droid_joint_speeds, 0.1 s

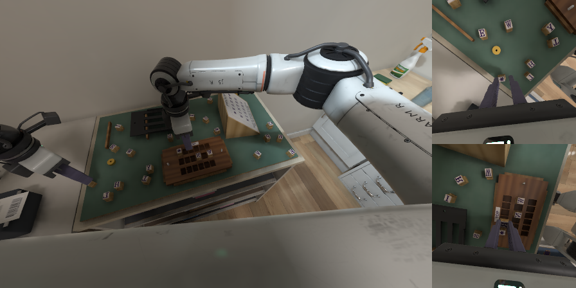R joints 88 -2 -96 76 -90 83 -25, 443 74 74, 0 0 -100, -98 -21 0, 20. L joints 98 88 -108 121 -94 81 4, 339 403 73, 0 -1 -100, -48 -88 1, 29. Torso joints 355. Base. Head -5 56. Camera 140 -5 511, 56 -4 -83, -8 -100 0

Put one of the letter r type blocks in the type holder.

[0.00, -0.01, 0.00, 0.00, 0.00, 0.00, 0.01, 0.89, -0.07, 0.06, -0.04, -0.08, -0.02, -0.10, -0.06, 0.77, 0.000, 0.000, 0.000, 0.00, 0.00, 0.00]
